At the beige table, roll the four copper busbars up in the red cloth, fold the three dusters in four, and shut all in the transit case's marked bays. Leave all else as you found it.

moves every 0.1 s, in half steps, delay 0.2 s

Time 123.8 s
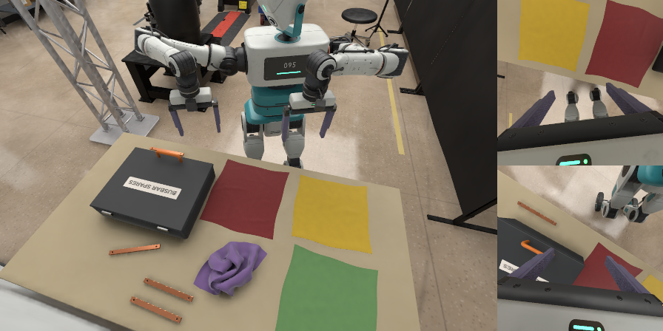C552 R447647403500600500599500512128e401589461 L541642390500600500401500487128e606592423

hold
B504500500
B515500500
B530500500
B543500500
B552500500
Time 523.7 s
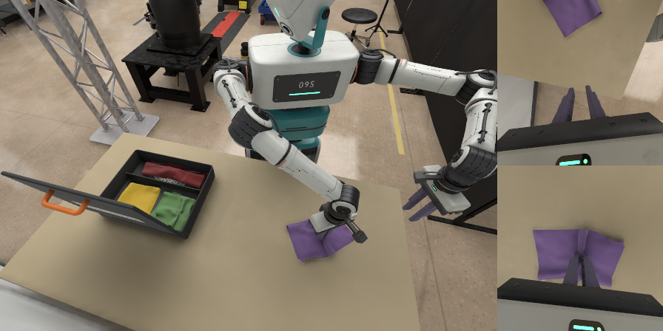C552 R555692318500600500406500467009e495590347 L622667327500600500489500599028e661596392

R498476499
R498474499
R499474502500502500500
R499474502
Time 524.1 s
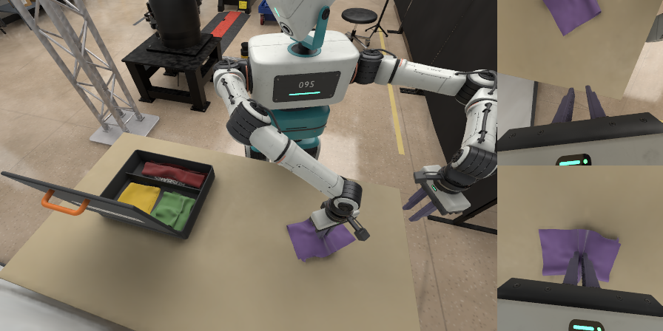C552 R555687318500600500405500468009e494587347 L622667327500600500489500599028e661596392

R498474499
R498478499
R500482500
R500488500
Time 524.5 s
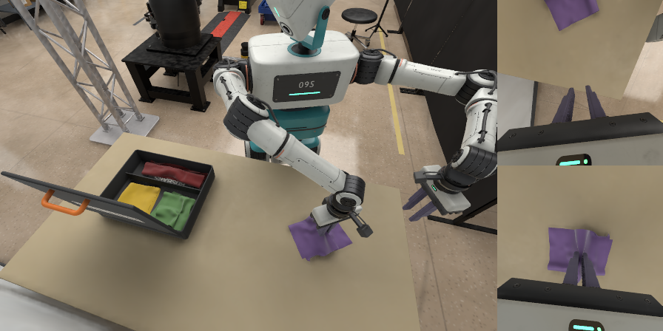C552 R554681318500600500405500469009e493583348 L622667327500600500489500599028e661596392

R500494500
hold
hold
R500490500500502500500
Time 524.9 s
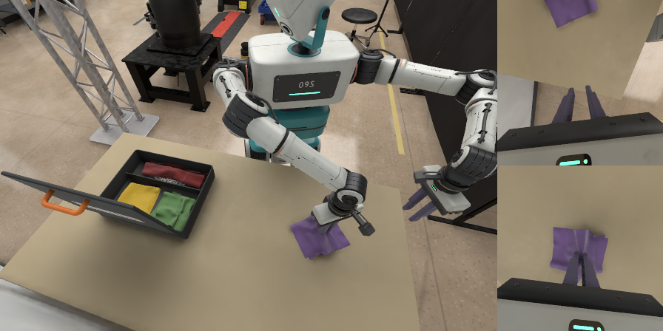C552 R554679318500600500405500469009e492582348 L622667327500600500489500599028e661596392

R500480500
R497462498500502500500
R494446498500504500500
R487434501500506500500
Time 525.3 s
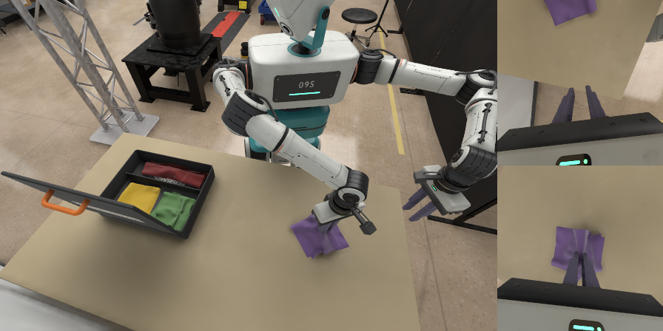C552 R554676318500600500405500469009e492581348 L622667327500600500489500599028e661596392

R483428501500506500500
R476434501500508500500
R468444501502510501500
R456454505502512501500
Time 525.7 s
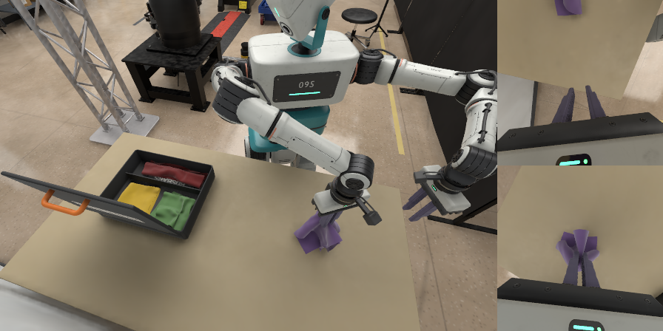C552 R551661318501600500404501474009e487573350 L622667327500600500489500599028e661596392

R441460509500512500500
R427466512500514500500
R417468513502516501500
R411474516502516501500
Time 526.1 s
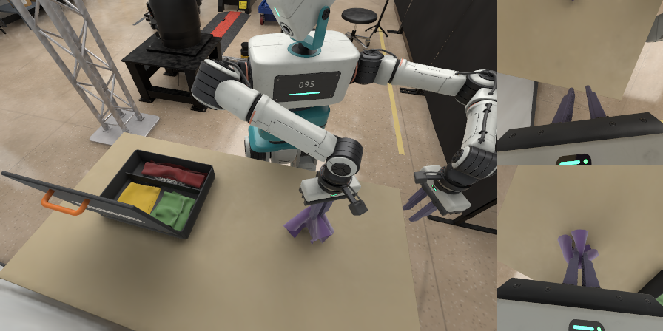C552 R540651319501600500402501482009e477565353 L622668327500600500489500599028e661596392

R408478516502514501500e423474531
R411482516502514501500
R415486516501514503500
R416492515501512503500
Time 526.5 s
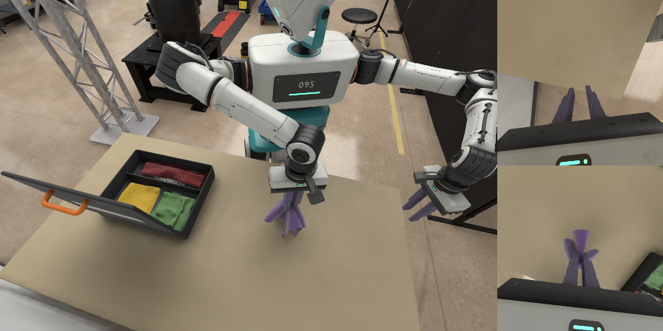C552 R523646322501600500400501493009e459559359 L622668327500600500489500599028e661596392

R419492514502510501500e428510529
R419492514502510501500e425522527
R419494514502512501500e424530529
R418494516501512503500e426534533
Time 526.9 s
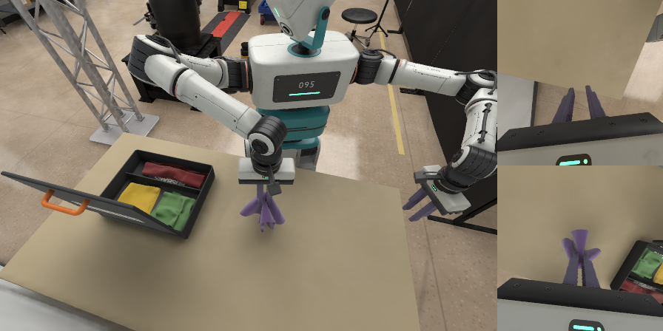C552 R502643326501600500400501503009e443558366 L622668327500600500489500599028e661596392

R418494516501510503500e432532539
R419494514502510501500e433540540
R418496516502510501500e437542542
R417498517501510503500
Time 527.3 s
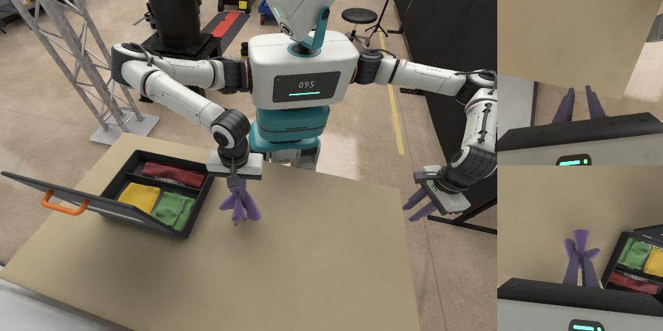C552 R484642330501600500401501512009e426566374 L622668327500600500489500599028e661596392

R418496516501508503500
R418496516502508501500
R418498516502506501500
R419500518499504502500
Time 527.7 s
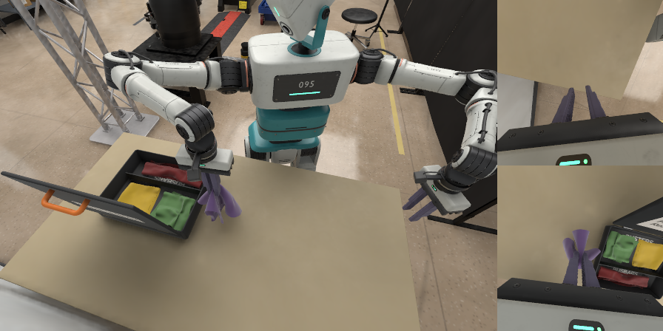C552 R466641334501600500402501519009e413575385 L622667327500600500489500599028e661596392

R419500518499504502500
R419500518502504501500
R420502517502504501500
R420502517501504503500
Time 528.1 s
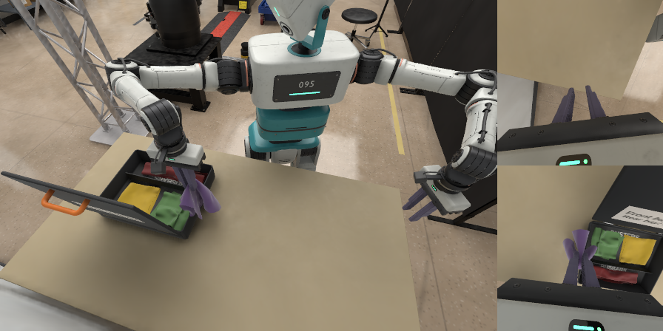C552 R450641337501600499402501522009e404585396 L622667327500600500489500599028e661596392

R419500518
R419500518501502503500
R419502518502504501500
R419504518
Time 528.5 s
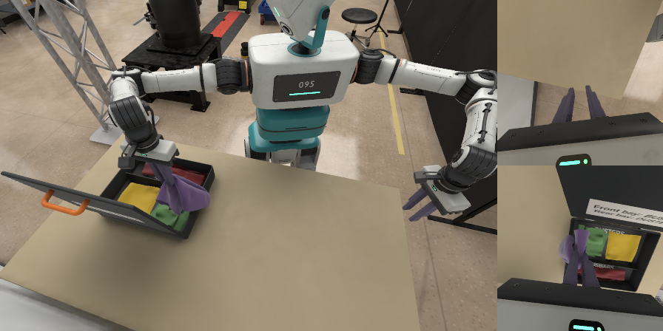C552 R429641342501600500403501525009e400596406 L622667327500600500489500599028e661596392

R419504518499502502500
R420504520
R419504521e497514527
R418504520e498504525
